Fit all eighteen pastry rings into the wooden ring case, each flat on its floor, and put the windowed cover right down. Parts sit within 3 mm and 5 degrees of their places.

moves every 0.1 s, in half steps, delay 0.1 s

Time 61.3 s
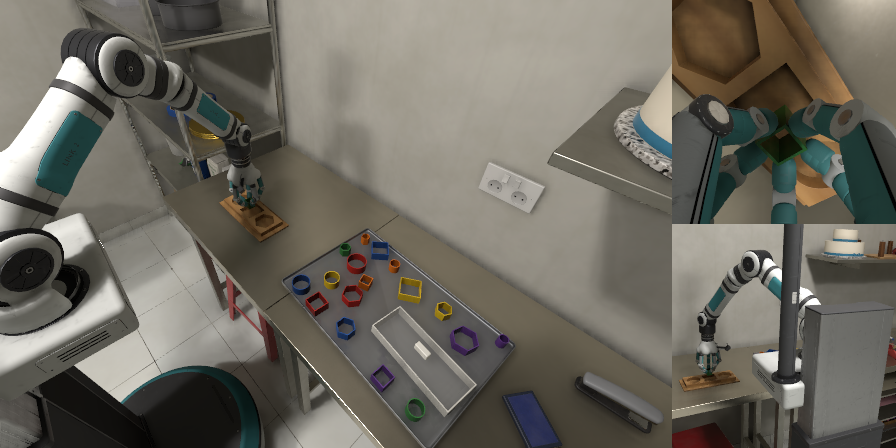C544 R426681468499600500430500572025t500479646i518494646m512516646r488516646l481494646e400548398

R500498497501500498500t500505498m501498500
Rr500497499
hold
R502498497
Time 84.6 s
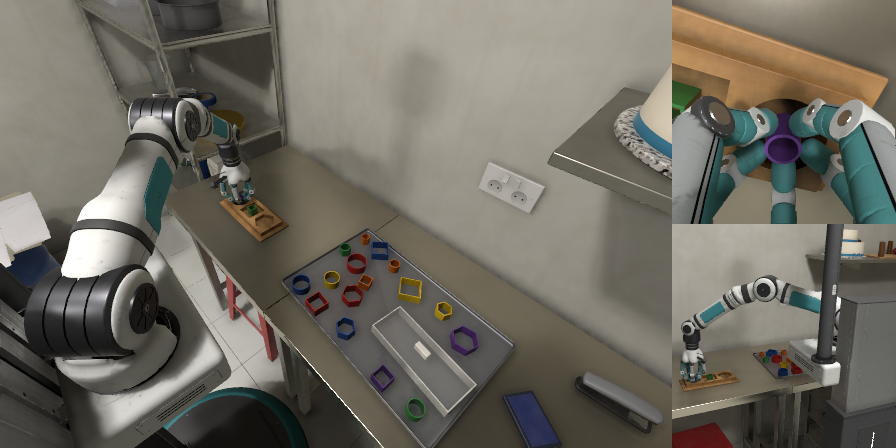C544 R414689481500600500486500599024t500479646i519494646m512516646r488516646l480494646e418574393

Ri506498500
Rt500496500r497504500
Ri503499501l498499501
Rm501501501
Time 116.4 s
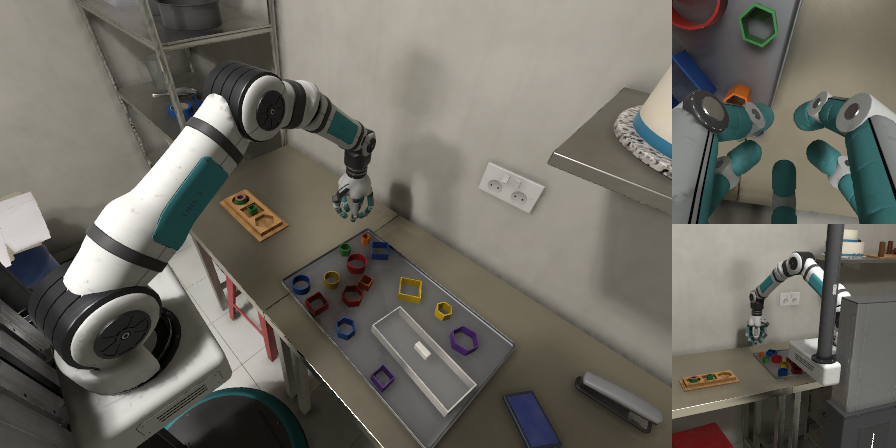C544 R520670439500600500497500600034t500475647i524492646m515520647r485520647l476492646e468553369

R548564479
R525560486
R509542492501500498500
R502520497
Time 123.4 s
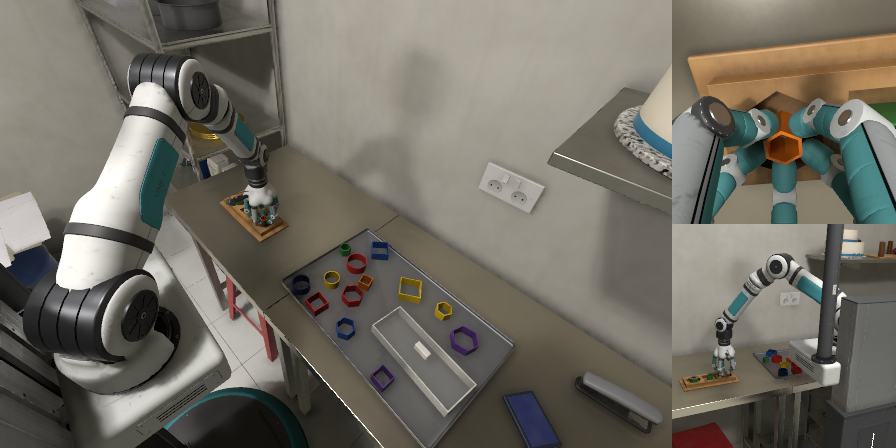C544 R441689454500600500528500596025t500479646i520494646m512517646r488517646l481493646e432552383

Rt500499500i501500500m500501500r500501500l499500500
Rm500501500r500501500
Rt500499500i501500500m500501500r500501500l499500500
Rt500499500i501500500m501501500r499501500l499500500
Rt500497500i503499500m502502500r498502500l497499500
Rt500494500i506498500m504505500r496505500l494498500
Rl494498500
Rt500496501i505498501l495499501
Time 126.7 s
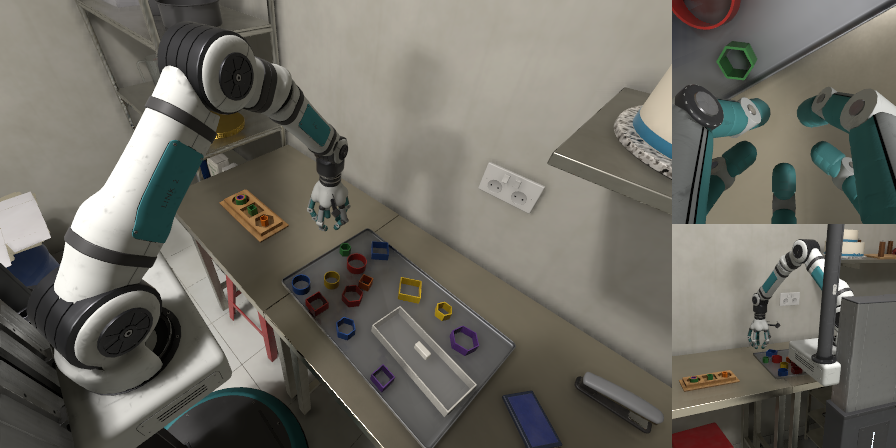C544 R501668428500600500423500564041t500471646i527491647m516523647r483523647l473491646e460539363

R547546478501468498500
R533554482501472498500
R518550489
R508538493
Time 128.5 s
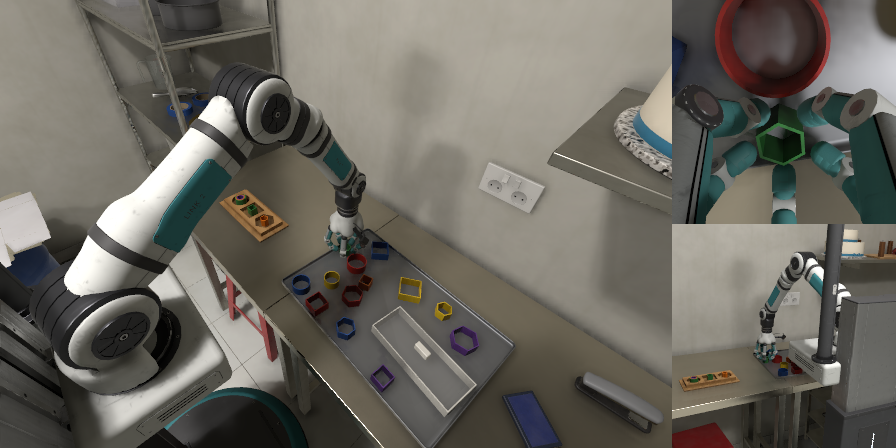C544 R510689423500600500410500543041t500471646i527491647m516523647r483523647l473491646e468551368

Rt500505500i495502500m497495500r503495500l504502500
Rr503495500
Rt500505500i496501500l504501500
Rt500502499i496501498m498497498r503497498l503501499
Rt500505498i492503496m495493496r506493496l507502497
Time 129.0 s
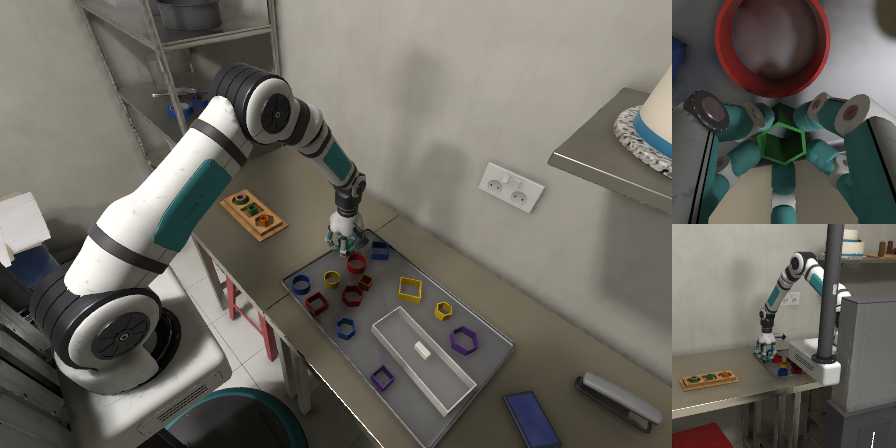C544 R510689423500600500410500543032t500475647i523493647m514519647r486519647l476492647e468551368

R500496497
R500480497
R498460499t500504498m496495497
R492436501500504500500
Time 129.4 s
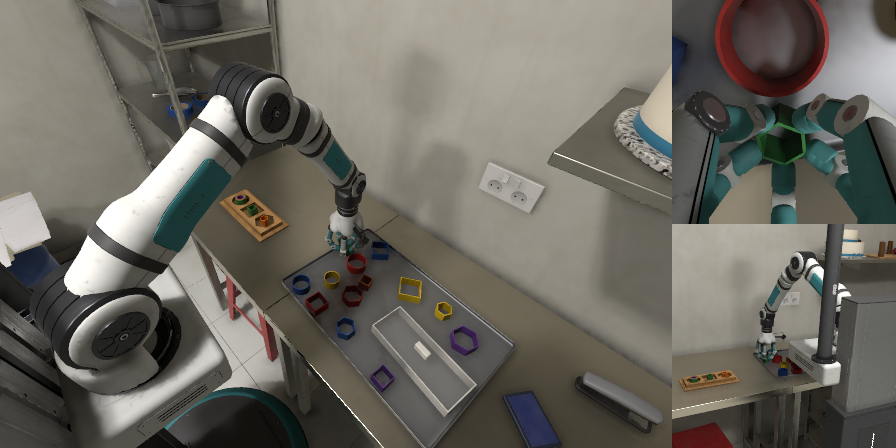C544 R510687423500600500410500543030t500476646i522493646m513518646r486518647l477492646e467549367

R480420507500506500500r505494496
R457418518500510500500
R434432525500512500500
R418458533500512500500
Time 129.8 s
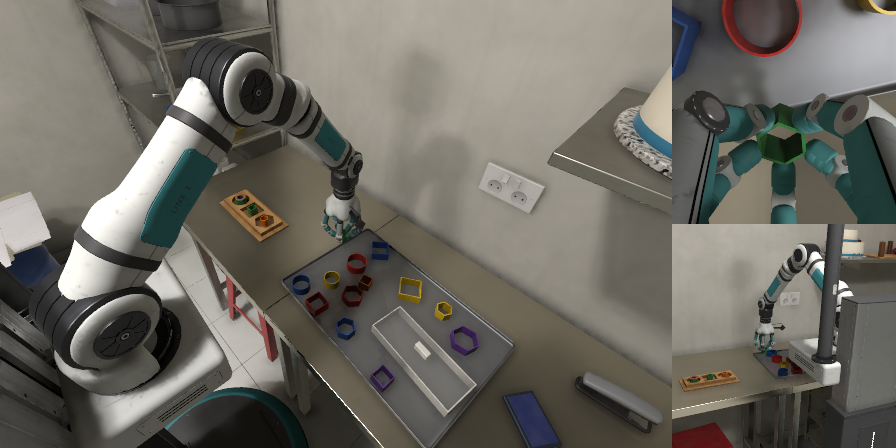C544 R503671426500600500413500549030t500476646i522493646m513518646r486518646l477492646e459539363

R408480539499512502500
R404492541499514502500
R403496539500514500500
R403498539502512501500
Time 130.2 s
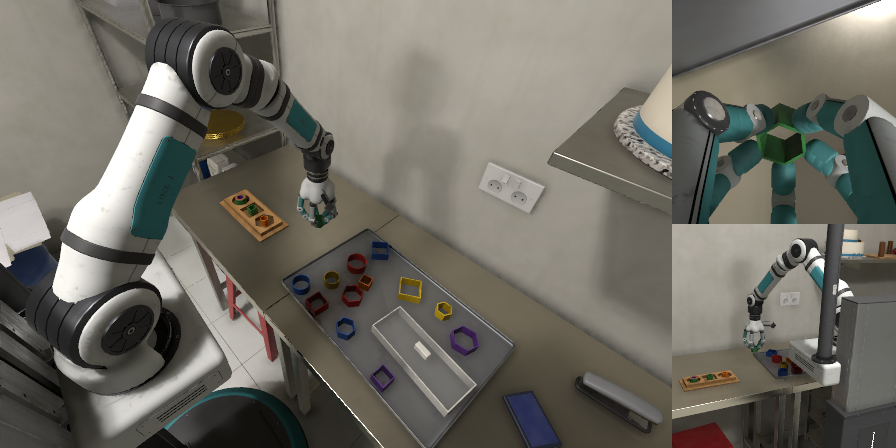C544 R483667435500600500418500557030t500476646i522493646m513518646r486518646l477492646e449537366

R403498539502512501500
R403498539500512500500
R403500539500512500500
R404506541502514501500
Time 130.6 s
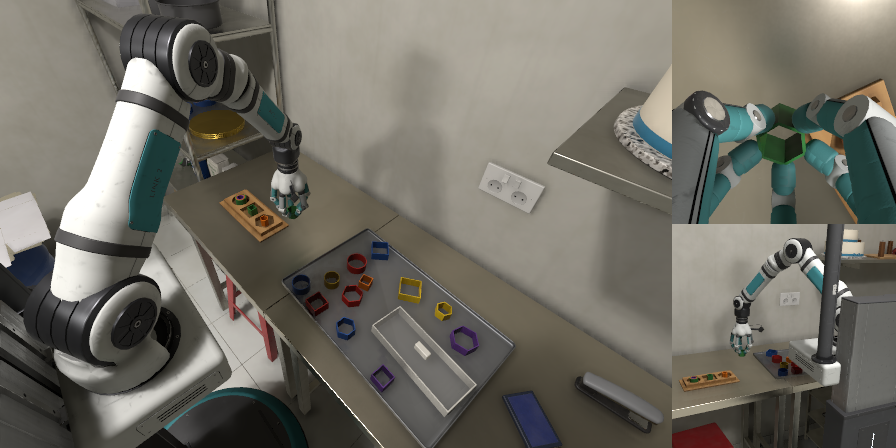C544 R462667444501600500423501564030t500476646i522493646m513518646r486518646l477492646e439538371

R408514539502514501500
R422534531500512503500
R439552524502508501500
R465554514502506501500
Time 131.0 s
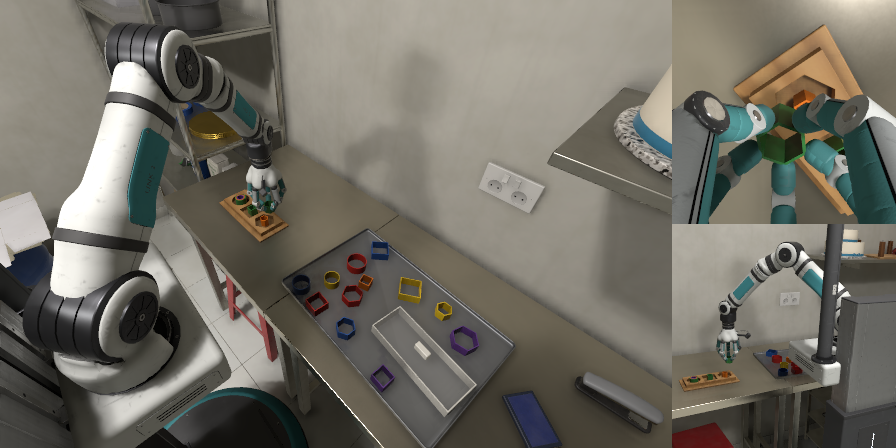C544 R444673453500600500430500571030t500476646i522493646m513518646r486518646l477492646e432544378

R485540504
R497520498
hold
R500498497
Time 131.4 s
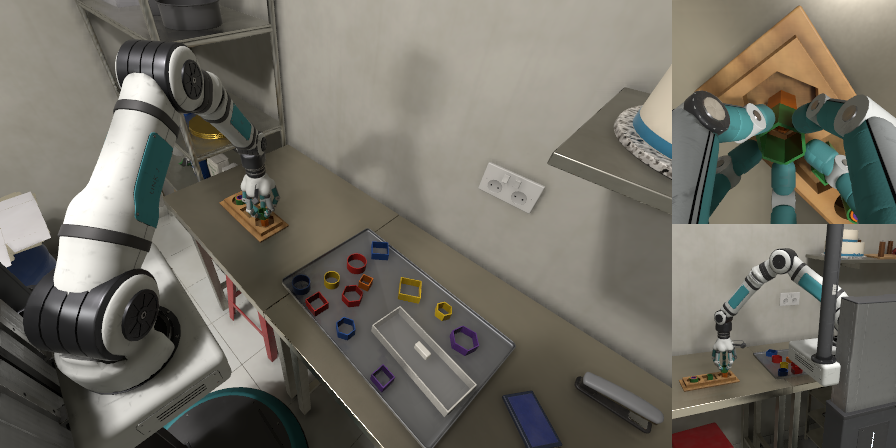C544 R440680454500600500431500573030t500476646i522493646m513518646r486518646l477492646e431547380

Rt500505498i494502497m496496498r504494497l506503497
R500498497
R501498496
R501500496500502500500
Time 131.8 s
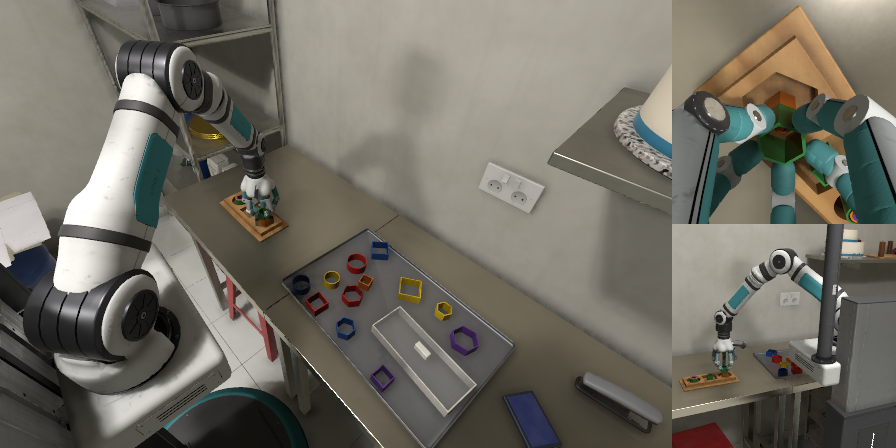C544 R440681454500600500431500573030t500476646i522493646m513518646r486518646l477493646e431547380

R501502496
hold
R500504497
R500508497
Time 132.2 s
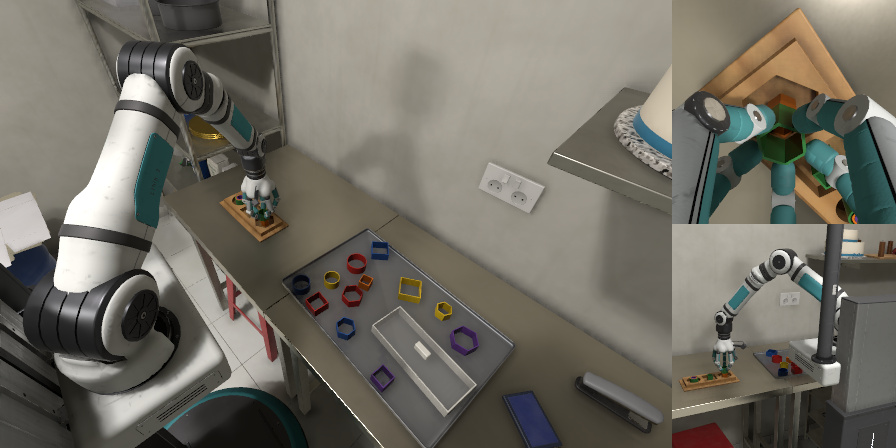C544 R440682454500600500432500573030t500476646i522493646m513518646r486518646l477493646e431548380

R500508497
R500506497500498500500
R500508497
R500508497
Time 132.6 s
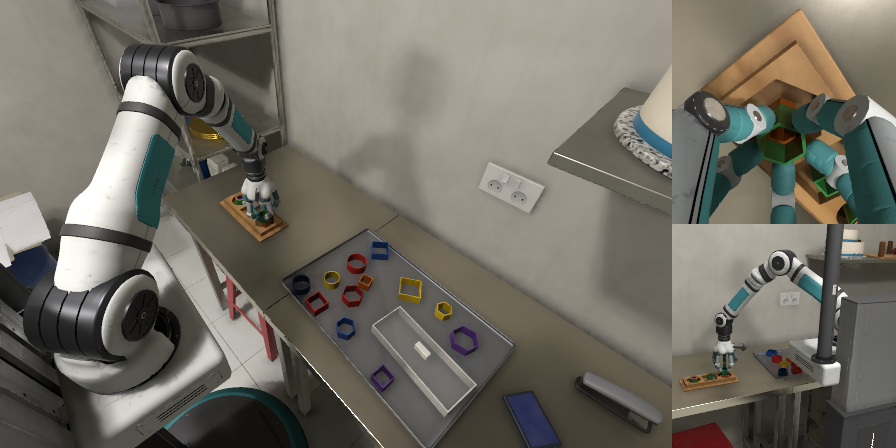C544 R440684454500600500431500573030t500476646i522493646m513518646r486518646l477493646e431549381

R500508497
R500508497
R500508497
R500508497
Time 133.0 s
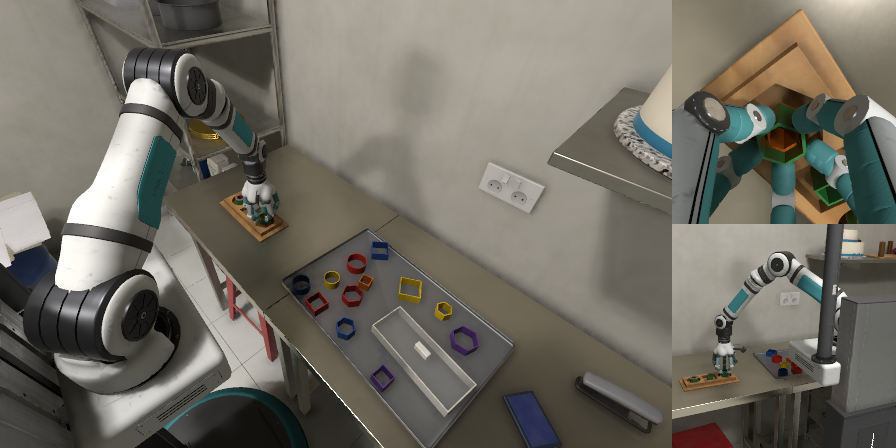C544 R440686454500600500431500573030t500476646i522493646m513518646r486518646l477493646e431551382

R500508497
R500508497
R500506497r505495498
hold
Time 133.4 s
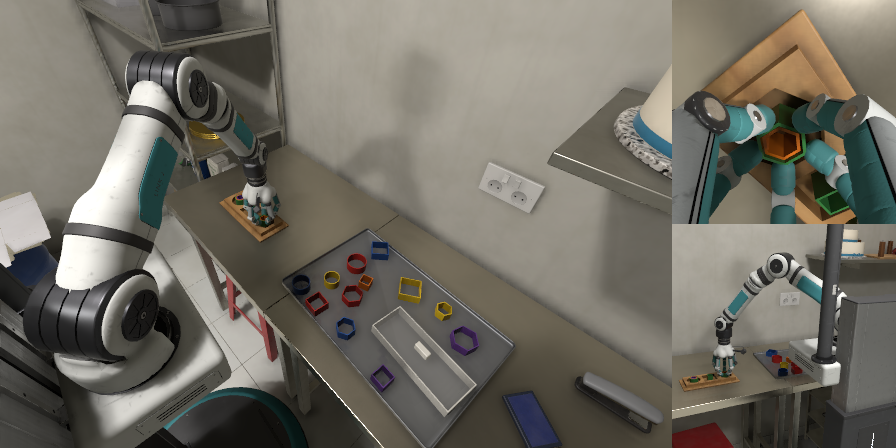C544 R440688454500600500431500573030t500476646i522493646m513518646r486518647l477493646e431552383

R501500498
hold
hold
Rt500503498i495502498m497496498r503496497l505501498
Rt500501499i498501499m499499499r501498499l502500499
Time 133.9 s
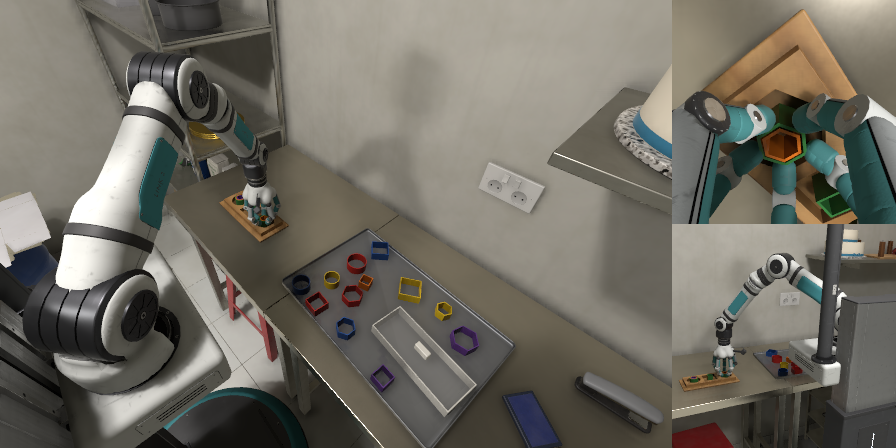C544 R440688454500600500431500573030t500476646i522493646m514518646r486519647l478493646e431552383

R500498497t500499500i501500500m500501500r500501500l499500500
Rm500501500r500501500
Rt500499500i501500500m500501500r499501500l499500500
Rt500499500m501501500r499501500l499500500
Rt500497500i503499500m502503500r498502500l497499500
Rt500493500i506498500m504506500r495506500l493498500
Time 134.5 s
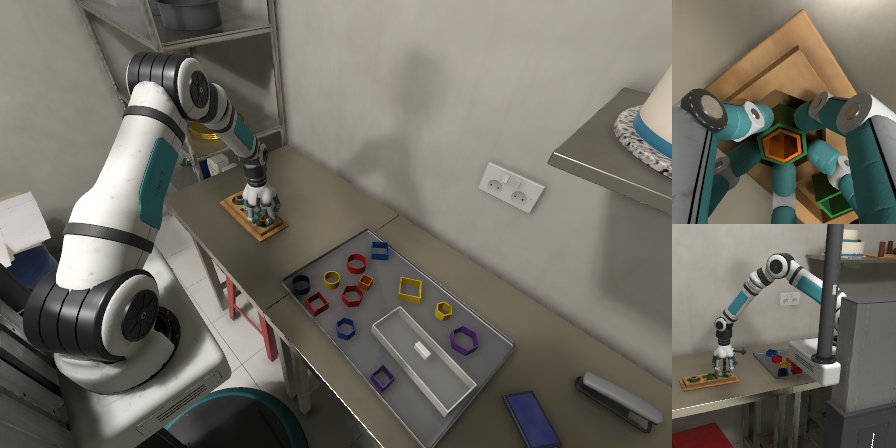C544 R440688454500600500431500573035t500474646i524492646m515521647r485521647l475492646e431552383

Ri506498500
Rm503504500
Rr499502500l498499501
Rt500499501
hold
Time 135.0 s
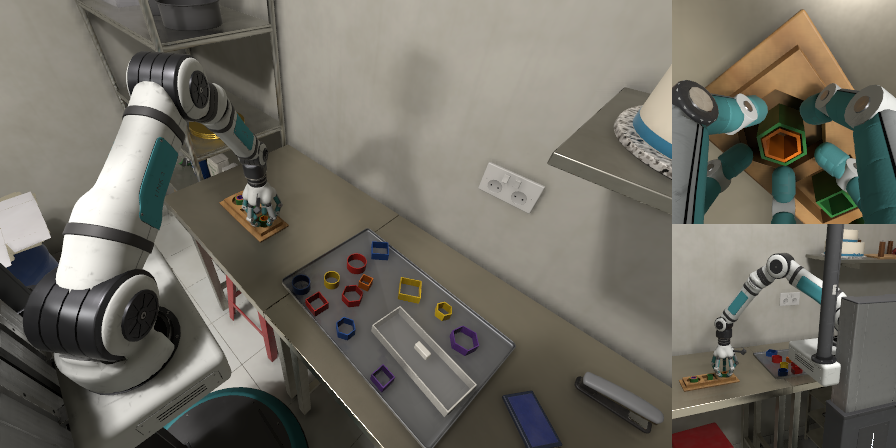C544 R440688454500600500431500573048t500468647i530490646m519526646r481526647l469490647e431552383

Ri501500500
R500496497
R501480496
R504460495
R509434492500502500500
R522418484500504500500
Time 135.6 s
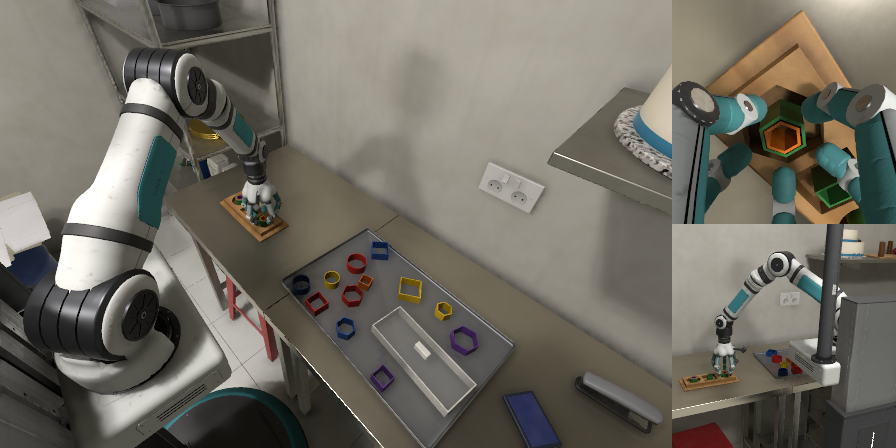C544 R441683453500600500431500573048t500468647i531490646m519526647r481526647l469490647e432547380

R544420471500506500500
R568436456500508500500
R582462447500510500500
R588484443500510500500
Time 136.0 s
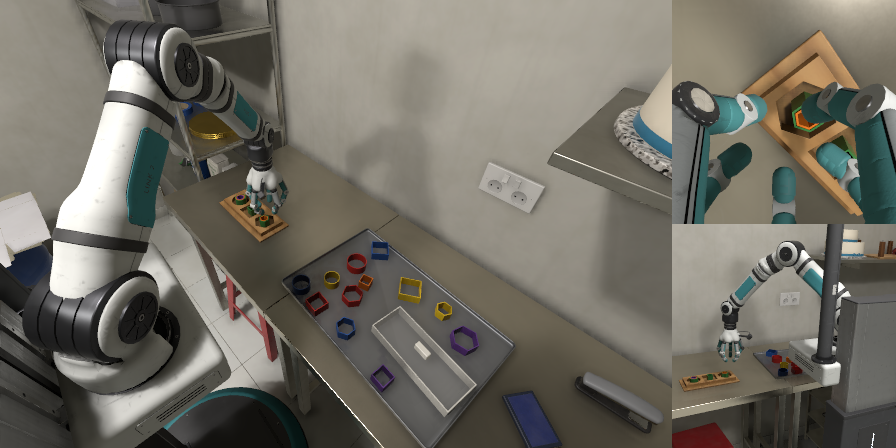C544 R452668446500600500435500576048t500468647i531490646m519526647r481526647l469490647e437536370

R591496443498508499500
R592498441498508499500
R593496440500510500500
R593496440500510500500
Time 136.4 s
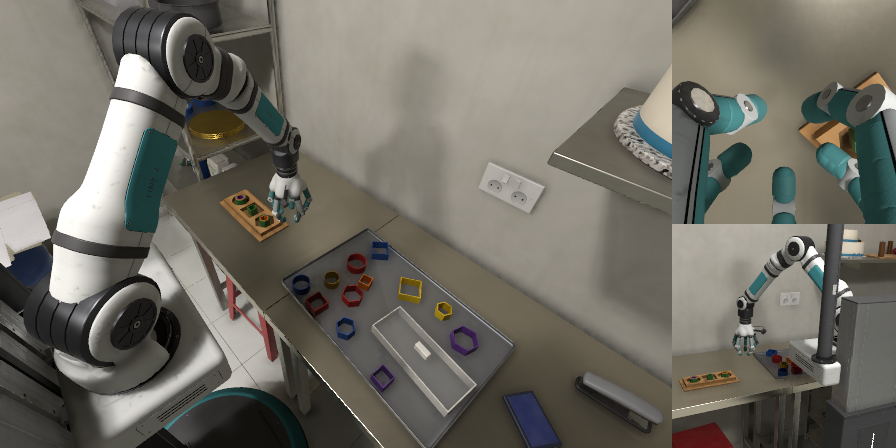C544 R472667434500600500440500580048t500468647i531490646m519526647r481526647l469490647e446533364

R592498441498508499500
R592498441500508497500
R592498441501508498500
R592498441500510500500
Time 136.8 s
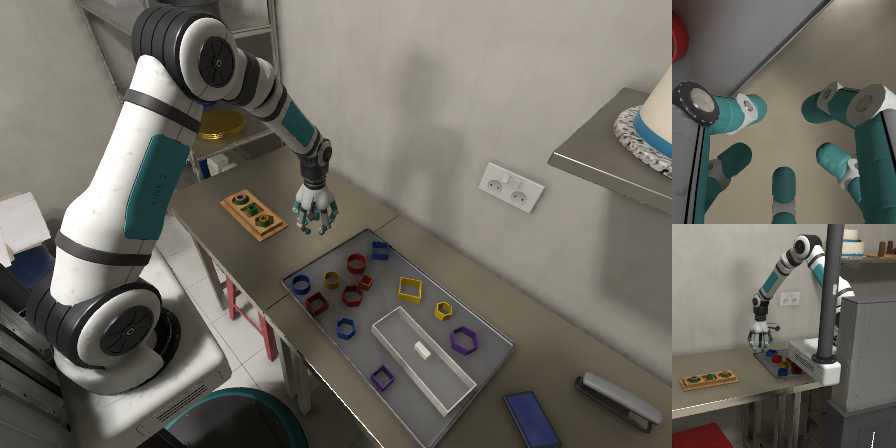C544 R492667422500600500446500584048t500468647i531490646m519526647r481526647l469490647e455533359

R592498441498510499500
R592498441498508499500
R592498441500508500500
R590498440501510498500
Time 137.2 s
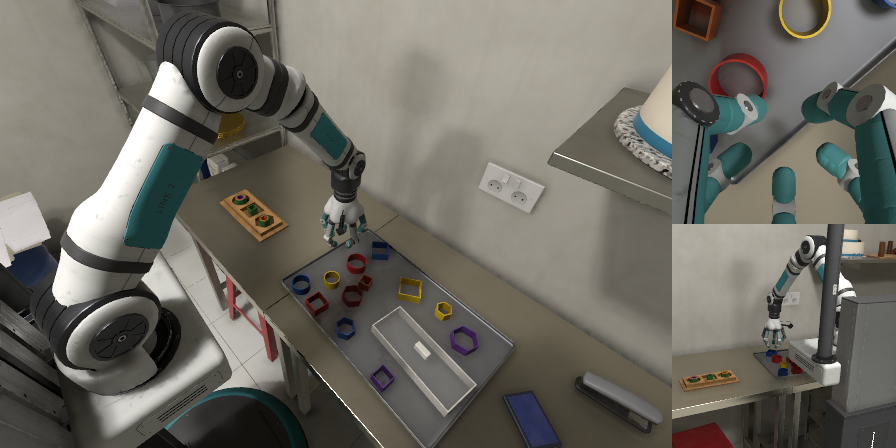C544 R512667410499600500451500587048t500468647i531490646m519526647r481526647l469490647e464534353

R592498441500510497500
R592498441498508499500
R592498441500508500500
R592500441500510500500
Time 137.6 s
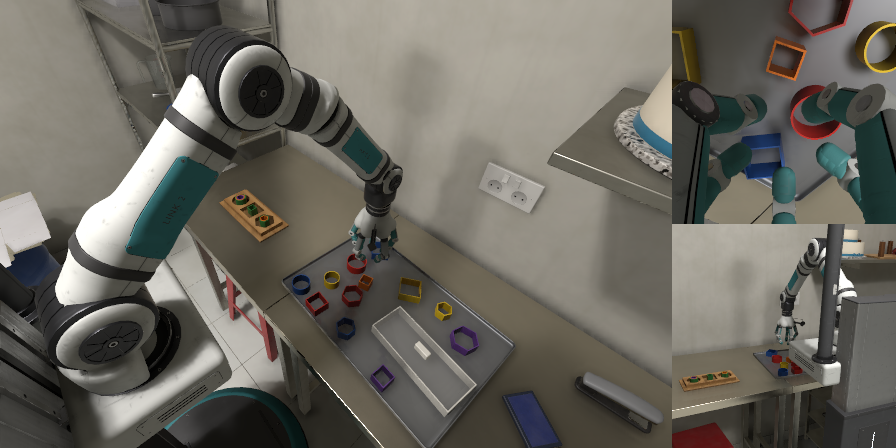C544 R532667397500600500457500591048t500468647i531490646m519526647r481526647l469490647e474537348

R592498441500510497500
R590498440500508497500
R592498441500508500500
R592500441500510500500
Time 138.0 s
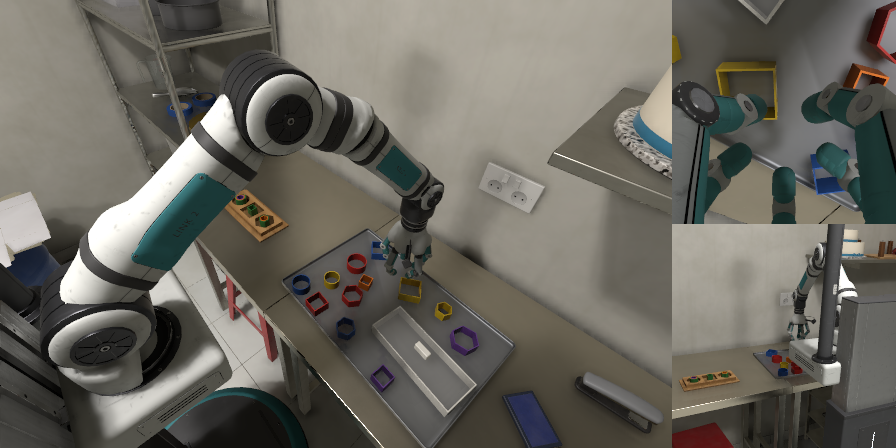C544 R552667385500600500464500593048t500468647i531490646m519526647r481526647l469490647e483543342

R591510443501510498500
R584522445500508497500
R569546455498508499500
R550564467500508500500
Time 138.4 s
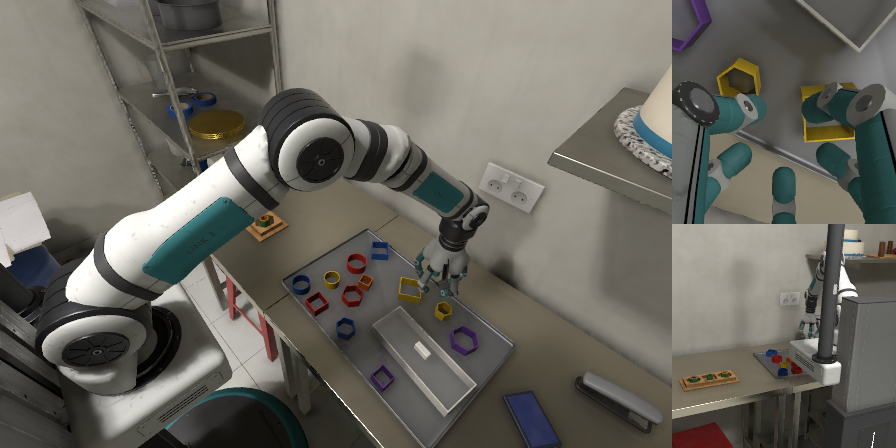C544 R571671373500600500470500595048t500468647i531490646m519526647r481526647l469490647e493555338

R526562482
R510544493
R501522498500500497500
hold
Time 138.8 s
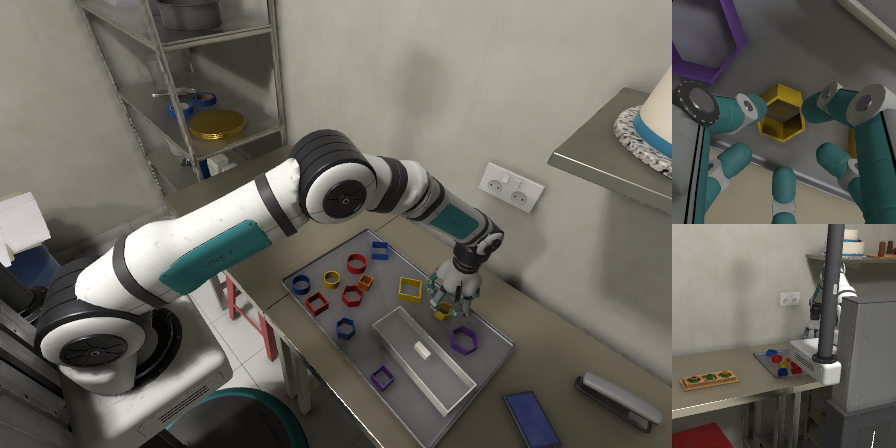C544 R576683370499600500473500596048t500468647i531490646m519526647r481526647l469490647e498563338

hold
hold
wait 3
R497498500
hold
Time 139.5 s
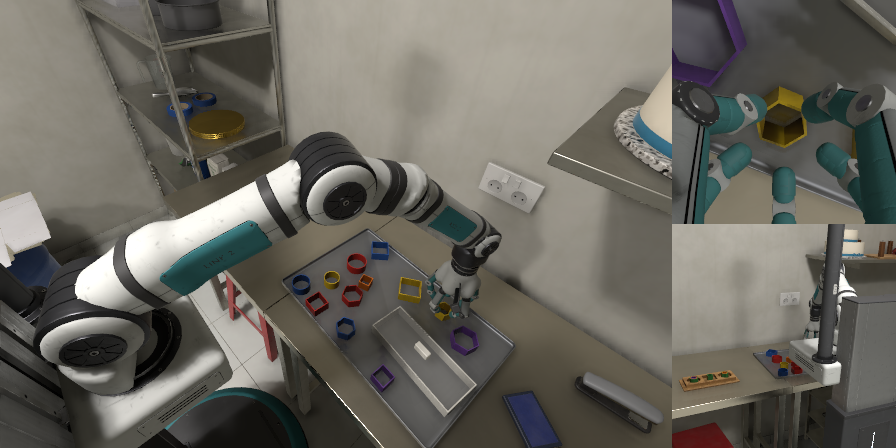C544 R576683370500600500473500596048t500468647i531490646m519526647r481526647l469490647e498563338

hold
hold
R498510499
R498522499
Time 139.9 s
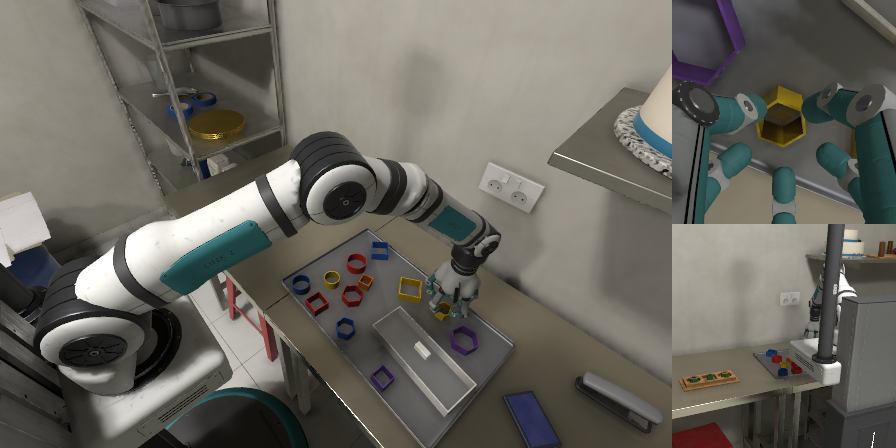C544 R576684370500600500473500596048t500468647i531490646m519526647r481526647l469490647e498563338

R500528500
R500526500
R498514499
hold
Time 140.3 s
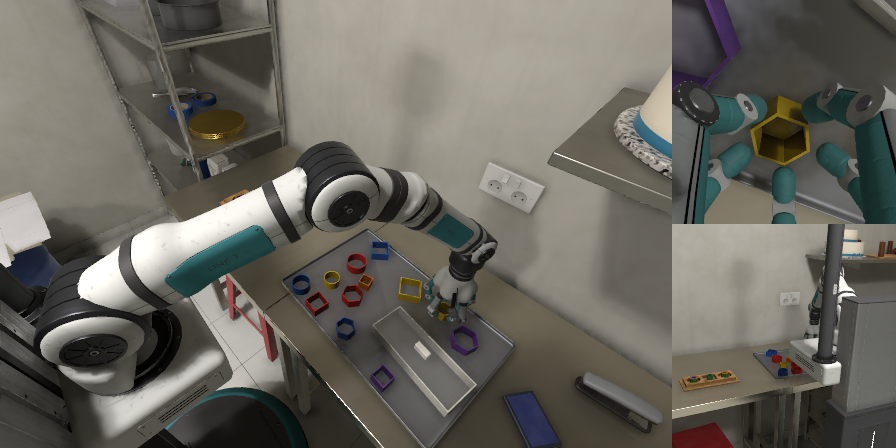C544 R576689370500600500473500596048t500468647i531490646m519526647r481526647l469490647e499567339

R498498499
hold
Rt500502500i499500500m499499500r501498500l502501500
Rt500506500i496501500m497496500r503496500l505502500
Rr503496500l506502500
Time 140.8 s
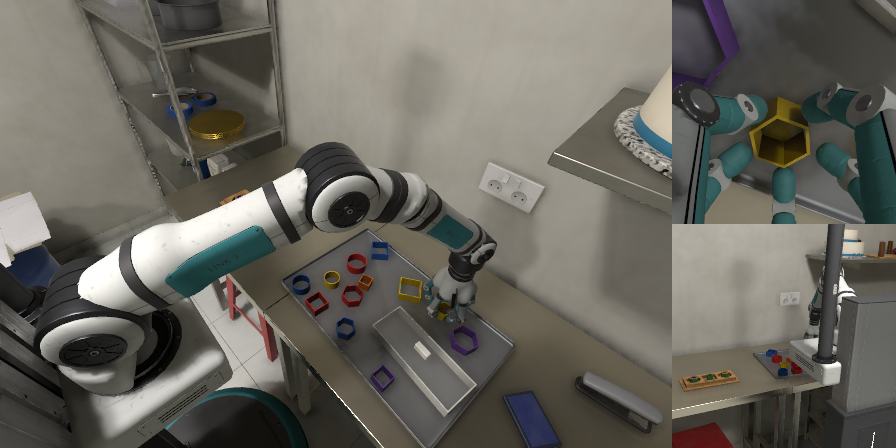C544 R576689370500600500473500596045t500470647i530490646m518525647r482525647l471491647e499567339

Rt500504500i495501500m497496500r503496500
Rt500502499i498500499m499498499r502498499l503500499
Rt500505498i495502498m496495497r504494497l506502497
R498496499t500506497i494502497m495494496r505494496l507502496
R498480499
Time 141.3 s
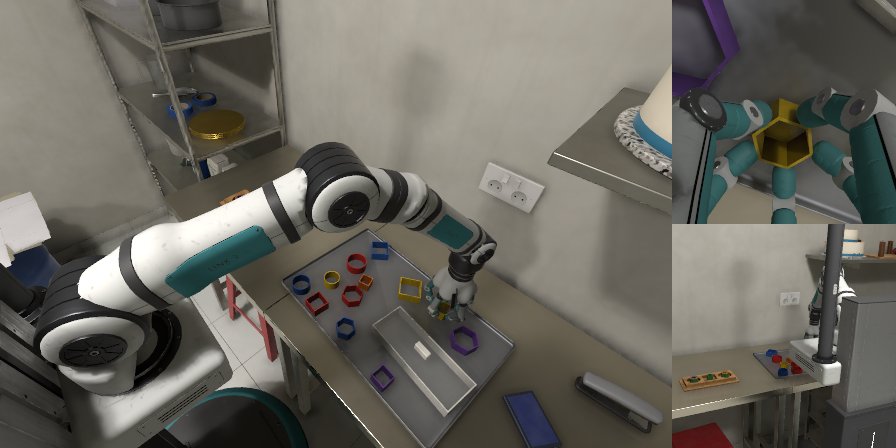C544 R576689370500600500473500596038t500473647i526491646m517522646r484522646l475492646e499567339

R496460499
R489434504500498500500
R479416512500496500500l505502498
R456418525500492500500
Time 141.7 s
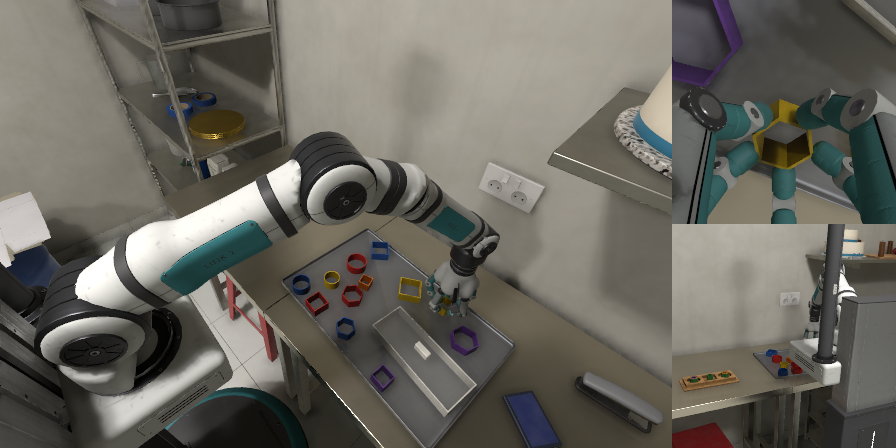C544 R575679371500600500472500596038t500474646i526491646m517522646r484522646l475492646e495558338

R434434538500490500500
R418458549500490500500
R412480554499492502500
R408494556499492502500
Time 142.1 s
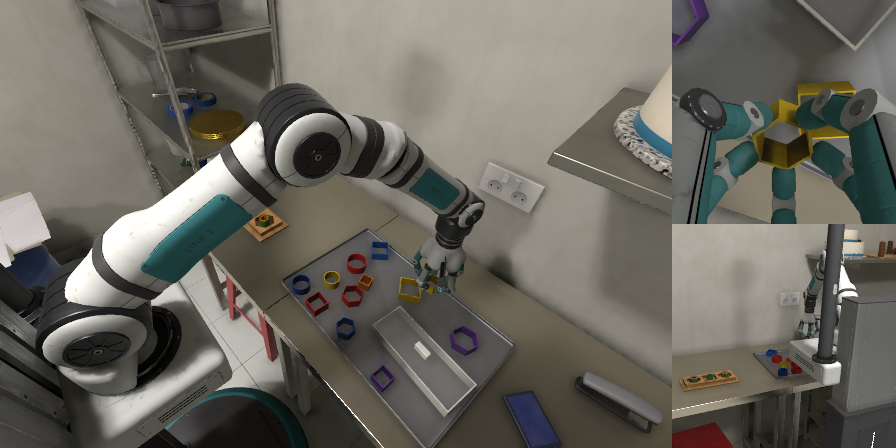C544 R560667380501600500466500594038t500474646i526492646m517522646r484522646l475492646e485545342

R406498555502490501500
R408498553502490501500
R408498553500490500500
R406498555500490500500
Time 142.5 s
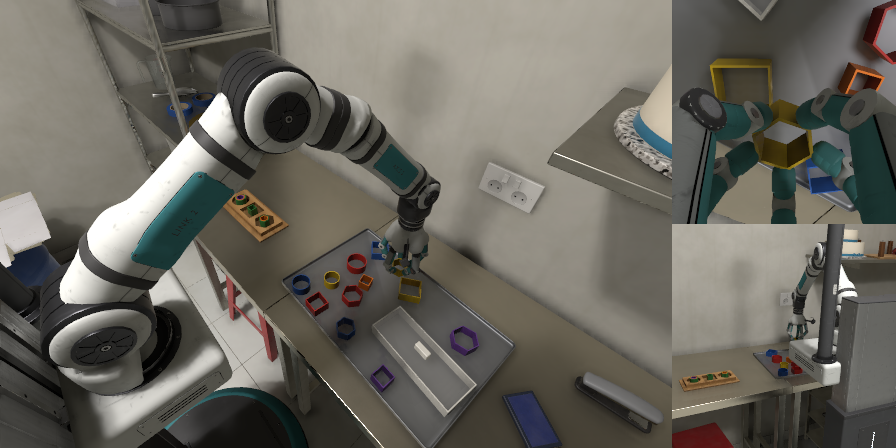C544 R541667392501600500459500591038t500474646i526492646m517522646r484522646l475492646e475538347

R406498555502492501500
R408498553500492503500
R409498554500490503500
R409498554500490500500
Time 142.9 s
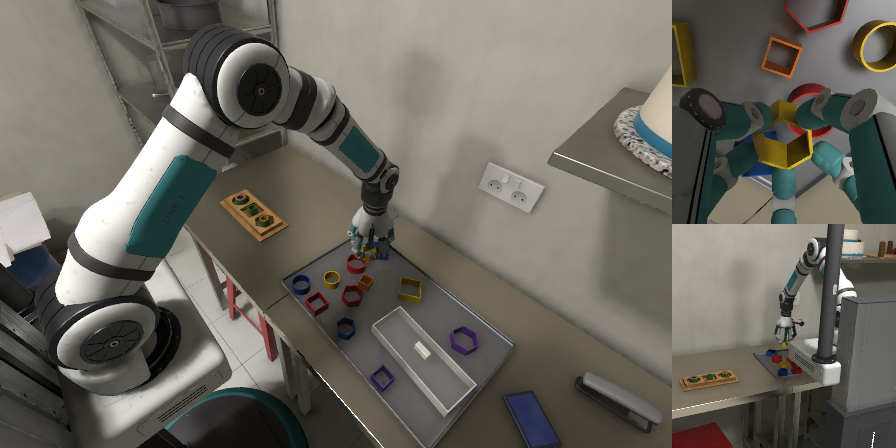C544 R520667404500600500453500588038t500474646i526492646m517522646r484522646l475492646e466535352

R408498553500490500500
R408498553502490501500
R408498553502492501500
R410498553502492501500
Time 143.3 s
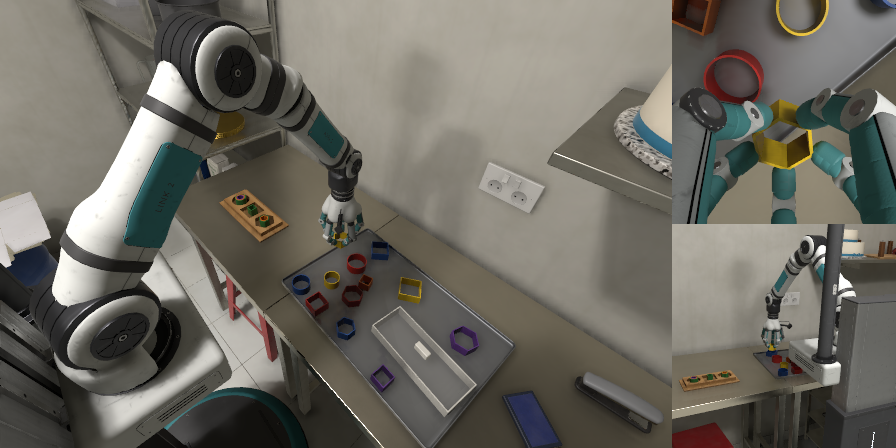C544 R500667417501600500447500585038t500474646i526492646m517522646r484522646l475492646e456533358

R410498553502490501500
R408498553502490501500
R408498553499490502500
R408498553499490502500
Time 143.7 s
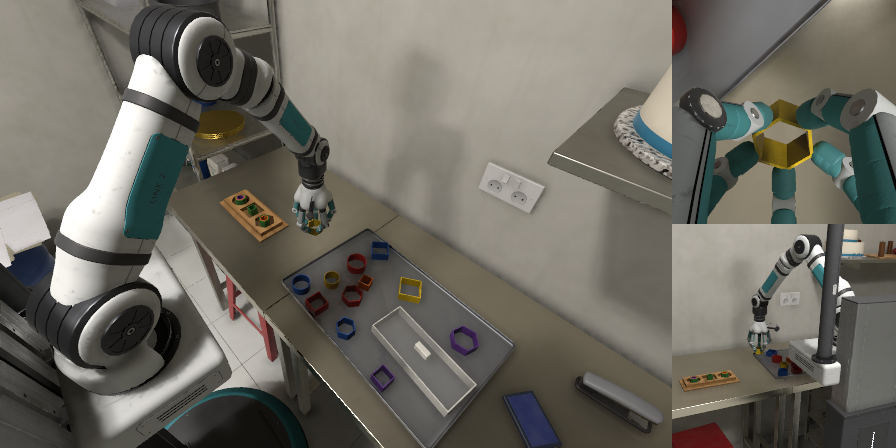C544 R481667429501600500441500581038t500474646i526492646m517522646r484522646l475492646e447533364

R409498554502492501500
R409498551502492501500
R408498553502490501500
R409504554502490501500
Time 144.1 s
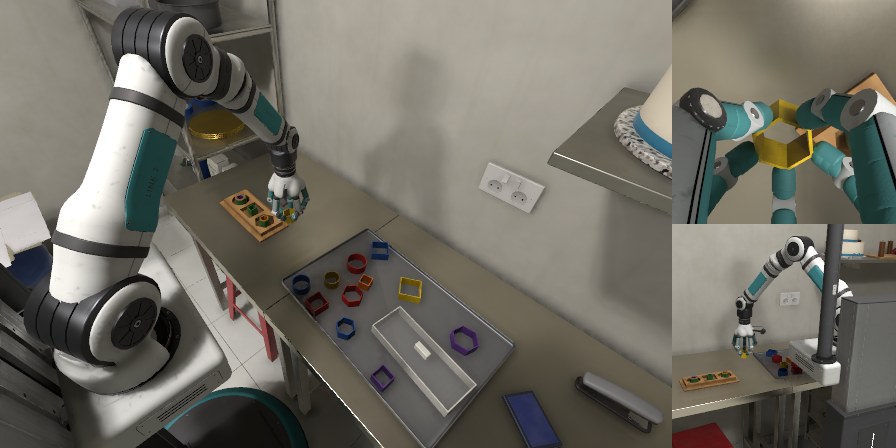C544 R461667441500600499436501577038t500474646i526492646m517522646r484522646l475492646e438536369

R413512552502492501500
R425534543500492500500
R440552533500492500500
R464554518
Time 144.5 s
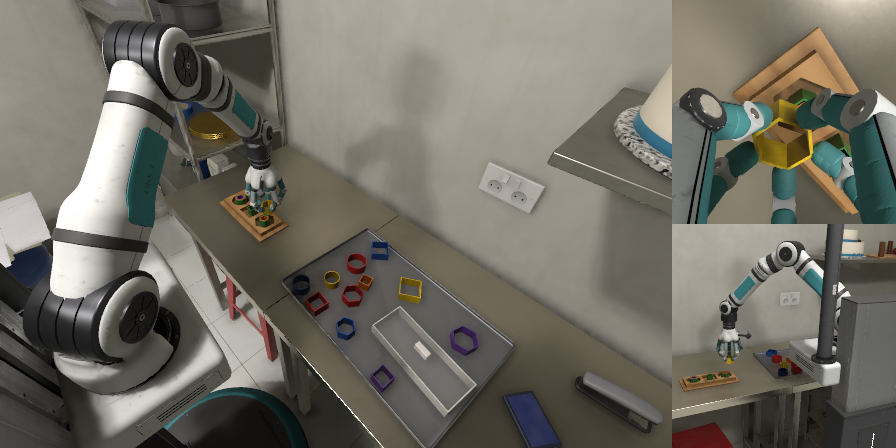C544 R443673452501600499431501572038t500474646i526492646m517522646r484522646l475492646e431543377

R485540506
R496520499
R500504497
R501498496502500501500
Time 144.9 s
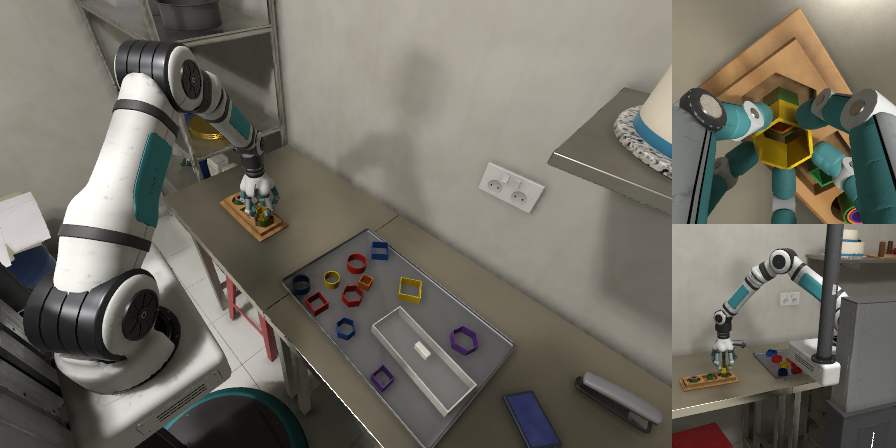C544 R440680454500600500430501571038t500474646i526492646m517522646r484522646l475492646e431547380

R501498498
hold
hold
R502498497500502500500
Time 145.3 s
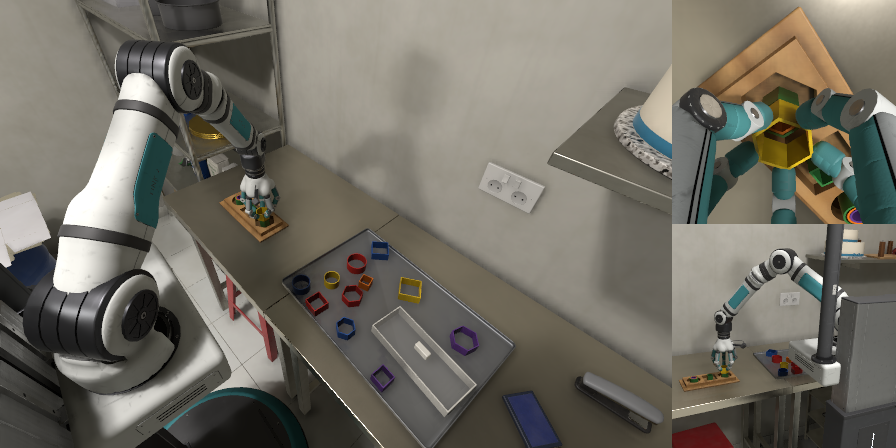C544 R440680454500600500430500571038t500474646i526492646m517522646r484522646l475492646e431547380

R502500497500504500500
R502502497
R501502498
R500504497i496502498m494495497l505501499
